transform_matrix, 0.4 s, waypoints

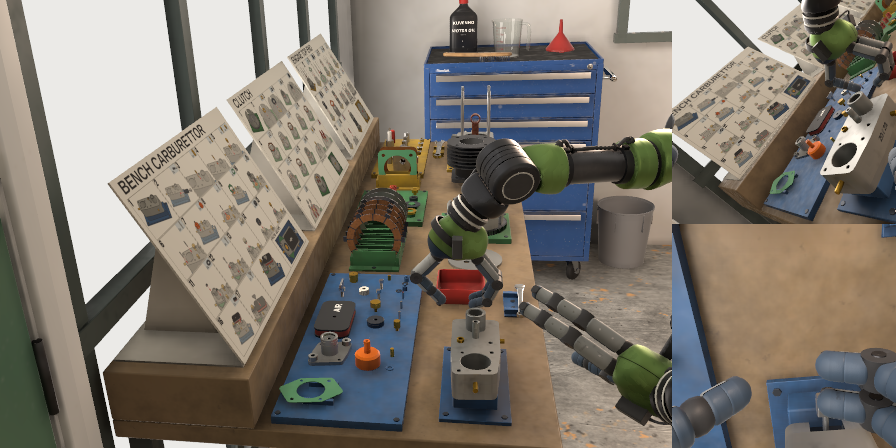R 453 -156 48, 0 0 -100, -98 18 0, 35, tips 0 -27 129, 12 25 131, -12 25 130. L 380 136 163, 56 -83 6, -51 -40 -76, 126, tips 0 75 145, 12 -74 147, -12 -74 147. Base. Camera 622 869 608, 1 -93 -37, -100 1 -6
right matrix: -0.182 -0.983 0.003 0.453 -0.983 0.182 -0.002 -0.156 0.001 -0.004 -1.000 0.048; gripper: 0.035; thumb: 0.000 -0.027 0.129; index: 0.012 0.025 0.131; middle: -0.012 0.025 0.130
left matrix: -0.657 -0.508 0.557 0.380 -0.396 -0.397 -0.828 0.136 0.642 -0.765 0.059 0.163; gripper: 0.126; thumb: 0.000 0.075 0.145; index: 0.012 -0.074 0.147; middle: -0.012 -0.074 0.147
base: 0.000 0.000 0.000

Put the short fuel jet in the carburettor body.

right matrix: -0.182 -0.983 0.002 0.465 -0.983 0.182 -0.003 -0.182 0.003 -0.003 -1.000 0.119; middle: -0.012 0.025 0.131
left matrix: -0.656 -0.509 0.557 0.380 -0.396 -0.397 -0.828 0.136 0.642 -0.764 0.059 0.163
